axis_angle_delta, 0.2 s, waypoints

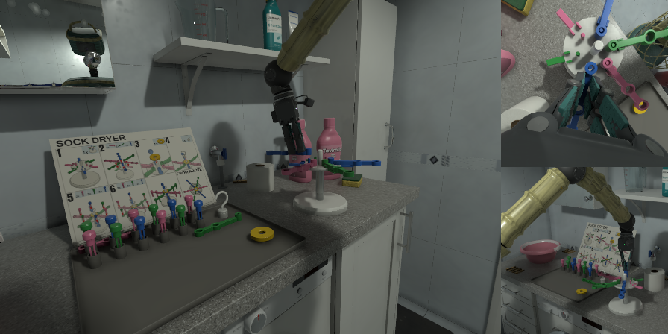R 793 -414 191, -20 -11 -97, -45 89 -1, 11. Base. Camera 326 224 307, 71 -67 -22, -69 -72 -5

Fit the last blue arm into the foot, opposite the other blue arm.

position: -0.2 0.1 -0.4; rotation: 0.77 0.64 0.00 0.5; gripper: 0.0
base: 0.0 0.0 0.0
